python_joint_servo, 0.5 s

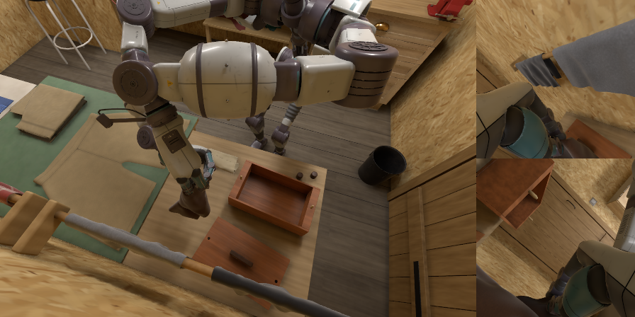R joints 126 29 -117 85 41 51 -46, 816 129 1064, 56 81 17, -83 56 0, 0, tips 21 50 154, 31 63 155, 5 58 153. L joints 143 20 -105 75 72 -115 116, 867 149 1175, 4 16 -99, -29 -94 -17, 0, tips 21 -49 154, 32 -64 155, 6 -61 154. Torso joints 397. Camera 974 356 1690, -40 -27 -88, -59 81 2
right.servo_j([2.195, 0.514, -2.051, 1.479, 0.724, 0.888, -0.803])
right.gripper.move(0.000)
right.move_thumb(0.021, 0.050, 0.154)
right.move_index(0.031, 0.063, 0.155)
right.move_middle(0.005, 0.058, 0.153)
left.servo_j([2.492, 0.343, -1.827, 1.310, 1.255, -2.008, 2.033])
left.gripper.move(0.000)
left.move_thumb(0.021, -0.049, 0.154)
left.move_index(0.032, -0.064, 0.155)
left.move_middle(0.006, -0.061, 0.154)
torso.move(0.397)

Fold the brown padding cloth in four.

right.gripper.move(0.001)
right.move_thumb(0.026, 0.086, 0.136)
right.move_index(0.028, 0.037, 0.142)
right.move_middle(0.007, 0.050, 0.149)
left.gripper.move(0.047)
left.move_thumb(0.022, -0.024, 0.153)
left.move_index(0.030, -0.092, 0.155)
left.move_middle(0.006, -0.091, 0.154)
